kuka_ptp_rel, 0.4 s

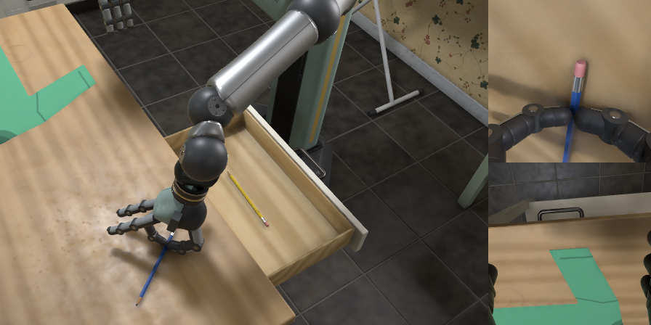R joints 137 -15 -133 55 -78 68 58, 577 35 1032, 0 0 -100, 0 100 0, 126, tips 0 -75 145, 23 74 147, 0 74 147, -23 74 147. L joints -60 142 20 47 -39 48 68, 711 560 864, 30 -5 -95, -62 75 -24, 1, tips 0 13 128, 23 -100 131, 0 -6 131, -23 -98 133. Torso joints 548. Camera 936 1043 1709, -42 -52 -75, -83 55 8

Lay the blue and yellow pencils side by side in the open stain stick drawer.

R: PTP_REL {A1 0.07, A2 0.22, A3 0.32, A4 0.26, A5 -0.11, A6 -0.28, A7 0.07}
L: PTP_REL {A1 1.84, A2 0.58, A3 -0.95, A4 0.00, A5 -1.09, A6 1.28, A7 -0.36}
L: GRIP(0.0)
L: SET_index({index_x 0.0, index_y 6.9, index_z 5.2})
L: SET_middle({middle_x 0.0, middle_y -0.3, middle_z 1.2})
L: SET_ring({ring_x 0.0, ring_y 5.9, ring_z 4.0})
